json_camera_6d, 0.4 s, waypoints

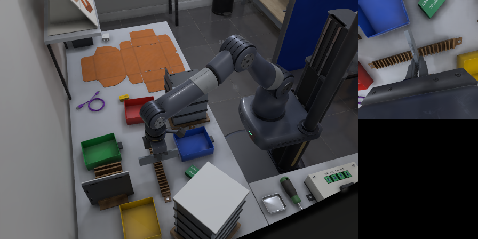R -76 132 1063, 1 66 75, 29 72 -63, 7. Base. Camera 969, -1 -66 -76
{"arm": {"position": [-0.076, 0.132, 1.063], "rotation": [0.958, -0.224, 0.181, 0.288, 0.720, -0.631], "gripper": 0.007}, "base": [0.000, 0.000, 0.000]}

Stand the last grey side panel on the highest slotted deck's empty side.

{"arm": {"position": [-0.052, -0.021, 1.031], "rotation": [0.960, -0.217, 0.176, 0.279, 0.709, -0.648], "gripper": 0.000}, "base": [0.000, 0.000, 0.000]}
